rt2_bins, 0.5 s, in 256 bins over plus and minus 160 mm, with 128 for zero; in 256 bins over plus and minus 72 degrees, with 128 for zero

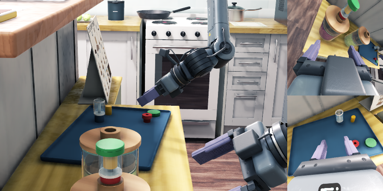R 348 -382 117, 77 -21 -61, -27 -96 -1, 56. L 234 281 183, 79 -22 -57, 5 -91 41, 94. Base. Camera 320 908 516, 3 -96 -29, -100 -3 1

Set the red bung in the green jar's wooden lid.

0 118 68 98 128 129 115 102 128 128 128 128 128 128 0 128 128 128
